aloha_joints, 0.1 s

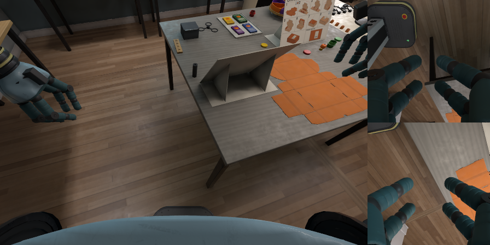R joints 118 70 -94 88 99 -113 29, 452 -419 414, 0 0 -100, 99 -16 0, 36, tips 19 -26 131, 19 27 131, -19 26 131, -19 -26 131. L joints 84 87 -66 122 112 -96 -141, 364 300 338, -1 -26 -97, 100 0 -1, 17, tips 18 16 131, 19 -16 131, -19 -16 131, -19 16 131. Torso joints 742. Base. Head 0 57. Camera 123 0 658, 54 0 -84, 0 -100 0
[1.471, 1.519, -1.157, 2.136, 1.952, -1.681, -2.464, 0.15, 0.018, 0.016, 0.131, 0.019, -0.016, 0.131, -0.019, -0.016, 0.131, -0.019, 0.016, 0.131, 2.052, 1.225, -1.632, 1.532, 1.725, -1.967, 0.498, 0.32, 0.019, -0.026, 0.131, 0.019, 0.027, 0.131, -0.019, 0.026, 0.131, -0.019, -0.026, 0.131, 0.742, 0.000, 0.000, 0.000, -0.001, 0.994]

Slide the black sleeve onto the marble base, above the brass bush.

[1.472, 1.517, -1.156, 2.138, 1.952, -1.682, -2.460, 0.15, 0.018, 0.017, 0.131, 0.019, -0.016, 0.131, -0.019, -0.016, 0.131, -0.019, 0.016, 0.131, 2.052, 1.227, -1.632, 1.531, 1.725, -1.966, 0.495, 0.33, 0.019, -0.026, 0.131, 0.019, 0.027, 0.131, -0.019, 0.026, 0.131, -0.019, -0.026, 0.131, 0.742, 0.000, -0.003, 0.002, -0.003, 0.994]
